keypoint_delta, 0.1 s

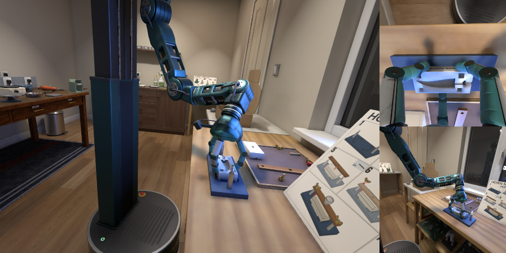R 125 272 521, -3 100 -3, 55 4 84, 67, tips 0 -39 151, 33 19 151, -42 25 153. Base. Camera 309, 3 29 96, 100 -9 0

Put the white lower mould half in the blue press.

R497505502508500512492498486t500501500i499502501m513491498 B500500500
